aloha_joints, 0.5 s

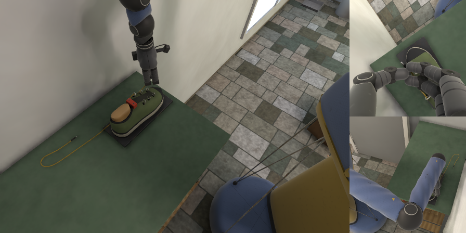R joints 92 54 -108 109 -80 -6 39, 673 -388 130, -4 -10 -99, -27 96 -8, 0, tips 0 -9 158, 15 6 160, -15 4 159. Torso joints 827. Base. Camera 585 218 792, -2 -54 -84, -100 -4 5
[1.606, 0.942, -1.893, 1.902, -1.392, -0.101, 0.683, 0.00, 0.000, -0.009, 0.158, 0.015, 0.006, 0.160, -0.015, 0.004, 0.159, 0.827, 0.000, 0.000, 0.000]

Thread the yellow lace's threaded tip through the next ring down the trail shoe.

[1.801, 0.984, -2.117, 1.957, -1.302, -0.048, 0.588, 0.00, 0.000, -0.007, 0.157, 0.015, 0.003, 0.158, -0.015, 0.004, 0.158, 0.821, 0.000, 0.000, 0.000]
